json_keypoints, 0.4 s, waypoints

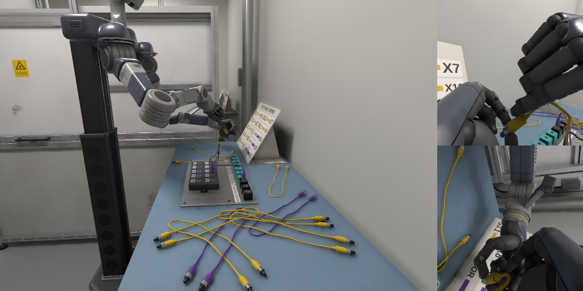R 477 6 192, 67 12 -74, -12 99 5, 12, tips 15 28 125, 15 66 125, 6 44 74, -10 40 66, -21 39 59. L 498 0 145, -10 -88 -47, -78 36 -51, 1, tips 18 -35 106, 18 -57 107, 6 -45 63, -10 -43 56, -22 -42 51. Base. Camera 395 -1159 405, 5 96 -26, 100 -5 -1
{"right": {"points": [396.9, -8.5, 280.2, 478.7, -10.0, 191.0, 474.8, 21.8, 192.6], "thumb": [14.6, 27.7, 124.7], "index": [15.1, 66.0, 125.3], "middle": [6.3, 43.6, 74.1], "ring": [-9.8, 39.9, 65.8], "little": [-21.2, 38.6, 59.2]}, "left": {"points": [510.0, 105.6, 201.3, 490.0, 4.3, 139.2, 506.9, -3.5, 150.1], "thumb": [17.5, -34.9, 105.6], "index": [18.5, -57.3, 107.2], "middle": [6.5, -45.4, 62.9], "ring": [-10.1, -42.9, 55.9], "little": [-22.0, -42.2, 51.0]}, "base": [0.0, 0.0, 0.000]}

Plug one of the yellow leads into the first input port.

{"right": {"points": [401.0, -6.6, 262.2, 482.8, -8.2, 173.0, 478.9, 23.5, 174.6], "thumb": [14.7, 27.7, 124.7], "index": [14.4, 65.2, 125.1], "middle": [6.0, 43.1, 73.7], "ring": [-9.9, 40.0, 65.3], "little": [-20.5, 38.8, 58.7]}, "left": {"points": [510.9, 106.5, 201.3, 491.4, 4.8, 139.7, 507.1, -2.3, 149.8], "thumb": [19.6, -46.9, 99.6], "index": [21.4, -44.4, 99.3], "middle": [6.5, -44.5, 62.9], "ring": [-10.2, -43.2, 55.6], "little": [-21.7, -42.2, 51.2]}, "base": [0.8, 0.5, 0.000]}
